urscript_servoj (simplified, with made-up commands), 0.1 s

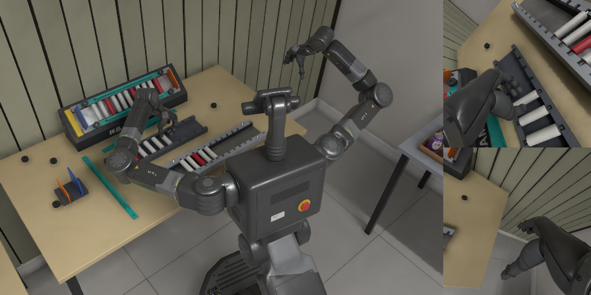R joints 120 71 -71 105 -94 95 -148, 473 -368 267, 0 0 -100, 100 0 0, 96, tips 15 -12 123, 21 106 124, 4 106 125, -13 107 122, -28 104 102. L joints 89 39 -68 82 94 -83 -37, 559 173 50, -4 20 -98, -21 96 20, 24, tips 15 -27 125, 23 -66 125, 6 -66 125, -10 -41 66, -21 -39 60. Torso joints 185. Base. Camera -657 584 1260, 61 -34 -71, -46 -89 3
right: servoj([2.0908, 1.2429, -1.2417, 1.8266, -1.6428, 1.6502, -2.5747])
right: rq_move(0)
right: set_thumb([0.015, -0.012, 0.123])
right: set_index([0.021, 0.106, 0.124])
right: set_middle([0.004, 0.106, 0.125])
right: set_ring([-0.013, 0.107, 0.122])
right: set_little([-0.028, 0.104, 0.102])
left: servoj([1.5476, 0.6749, -1.1891, 1.4249, 1.6492, -1.4542, -0.6374])
left: rq_move(190)
left: set_thumb([0.015, -0.027, 0.125])
left: set_index([0.023, -0.066, 0.125])
left: set_middle([0.006, -0.066, 0.125])
left: set_ring([-0.010, -0.041, 0.066])
left: set_little([-0.021, -0.039, 0.060])
set_torso([0.185])
set_base([0.000, 0.000, 0.0000])

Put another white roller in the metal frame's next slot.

left: servoj([1.5446, 0.6742, -1.1903, 1.4249, 1.6470, -1.4519, -0.6373])
left: set_ring([-0.010, -0.041, 0.065])
left: set_little([-0.021, -0.039, 0.059])
set_base([0.000, 0.000, -0.0003])
